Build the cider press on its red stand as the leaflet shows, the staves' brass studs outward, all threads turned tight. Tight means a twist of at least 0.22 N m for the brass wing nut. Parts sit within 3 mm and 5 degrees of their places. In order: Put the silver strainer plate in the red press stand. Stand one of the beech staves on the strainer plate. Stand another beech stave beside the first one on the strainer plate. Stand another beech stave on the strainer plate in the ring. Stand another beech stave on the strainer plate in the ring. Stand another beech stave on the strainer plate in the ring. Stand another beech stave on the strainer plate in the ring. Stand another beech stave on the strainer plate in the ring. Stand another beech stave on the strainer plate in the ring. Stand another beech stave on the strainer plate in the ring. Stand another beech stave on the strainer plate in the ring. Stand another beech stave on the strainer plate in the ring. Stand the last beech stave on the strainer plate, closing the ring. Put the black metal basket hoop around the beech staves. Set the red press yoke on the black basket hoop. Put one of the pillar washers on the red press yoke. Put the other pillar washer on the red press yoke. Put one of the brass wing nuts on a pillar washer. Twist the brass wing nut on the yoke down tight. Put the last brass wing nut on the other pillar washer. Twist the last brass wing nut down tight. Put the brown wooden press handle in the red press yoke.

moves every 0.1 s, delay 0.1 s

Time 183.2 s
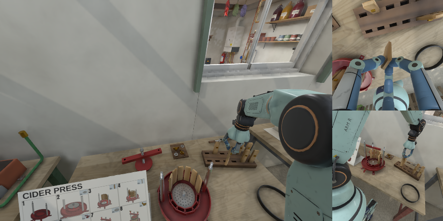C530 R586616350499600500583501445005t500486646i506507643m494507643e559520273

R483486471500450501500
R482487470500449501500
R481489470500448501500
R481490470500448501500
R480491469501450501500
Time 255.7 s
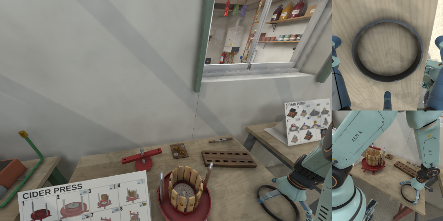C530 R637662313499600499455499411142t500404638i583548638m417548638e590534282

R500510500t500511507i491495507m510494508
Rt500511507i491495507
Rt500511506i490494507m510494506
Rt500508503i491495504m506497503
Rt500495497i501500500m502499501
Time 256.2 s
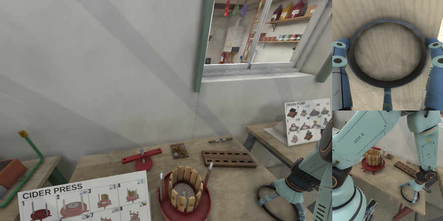C530 R637665313500600500455499411142t500415645i575543644m427542645e591535283

Rt500500499i493496503m507496503
Rt500507502i485491506m514492505
R500499500t500513504i479488507m521488506
R500493500m520489506
R499486500t500511504
R490481499501496500500
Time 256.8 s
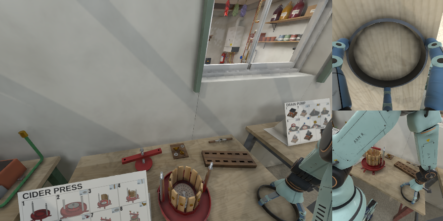C530 R636663313500600499455499411142t500415644i574542645m429540646e589533282

R479479498500492500500
R466473497500486500500t500512504i480491506m519491505
R456468496500481500500
R450465494500479500500
R447464492499477500500
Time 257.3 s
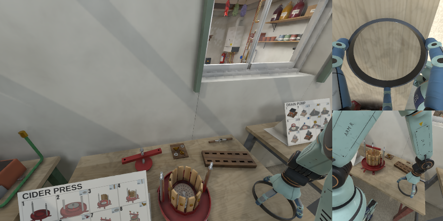C530 R620649311500600500478500403142t500414644i574541645m429540646e572521272

R445463489499474500500
R446464488500474501500
R445464486500473501500
R447465485499474501500
R447466485499475501500
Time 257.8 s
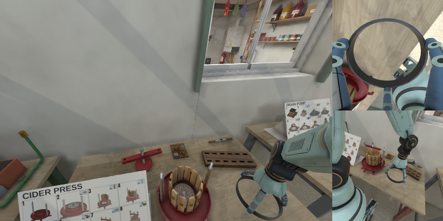C530 R591630305501600501526500403142t500414644i573541645m429540646e550511248

R446466485499476501500
R445465486499477501500
R444465487499477502500
R444466491499478502500
R443466496499479502500
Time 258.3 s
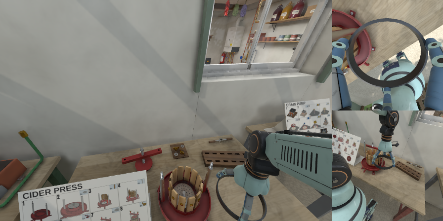C530 R562612298501600500565499424142t500414644i573541645m429540646e547510220

R443467504500479501500
R443469512500478501500
R448476523499480502500
R454486533499482502500
R464505536499486502500
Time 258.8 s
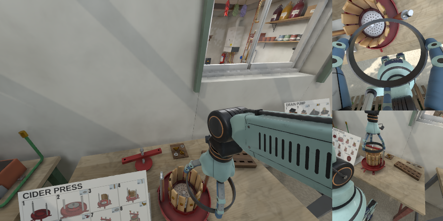C530 R534597304501600500589499454142t500414644i573541645m429540646e557510227

R474523532500489501500
R485537523500493501500
R492543514501496501500
R496536507
R498525503
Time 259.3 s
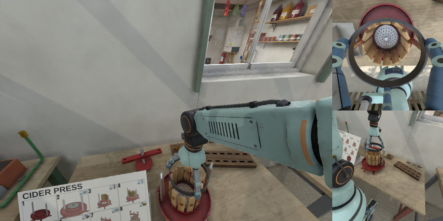C530 R524613316501600500595499468142t500414644i573541645m429540646e551511245

R500512501
hold
hold
hold
R500501500
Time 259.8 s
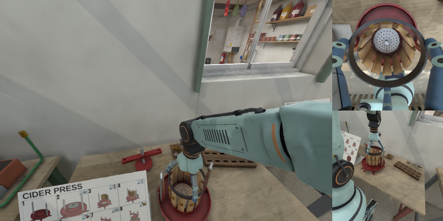C530 R523617317500600500595500468142t500414644i573541645m429540646e550511247

R499503499
R499505499
R499505499
R500505500
R500504500i482490506m520492506
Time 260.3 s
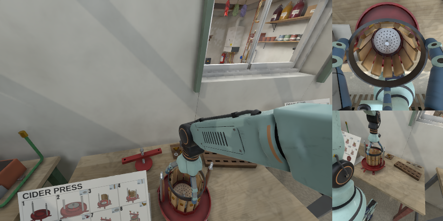C530 R523620316500600500595500468142t500414644i573541645m429540646e550511248

R500504500
R500505500
R500505500
R500505500
R500505500
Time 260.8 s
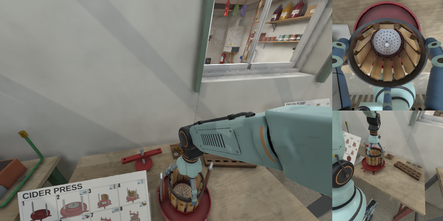C530 R523623316500600500595500468142t500414644i574541645m429540646e549512249

R500505500
R500505500
R500505500
R500505500i481491506m519491505
R500504500
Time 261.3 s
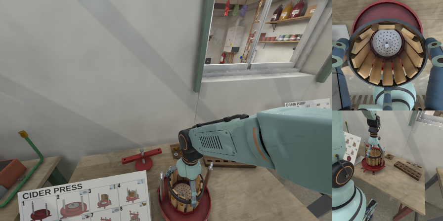C530 R523626316500600500595500468142t500414644i574541645m429540646e548512251

R500504500
R500505500
R500505500
R500505499
R500505499
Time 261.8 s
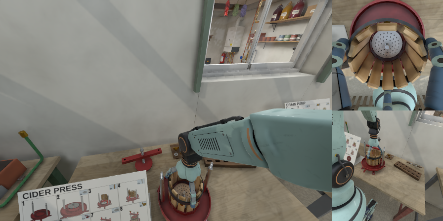C530 R523629316500600500595500468142t500414644i574541645m430540646e548512253

R500505500
R500504500
hold
R500499500
R500499500500500500500i480492506m518490506
hold
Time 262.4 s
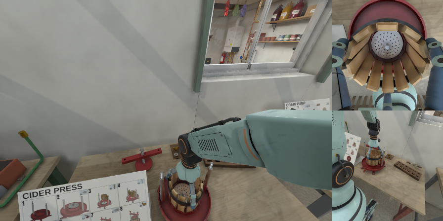C530 R523631316500600500595500468142t500414644i574541645m429540646e547513254

hold
hold
hold
R500501500t500506502i490495504m511495504
Rt500501500i499499500m501500500
R500500500t500498500i502501499m498501500
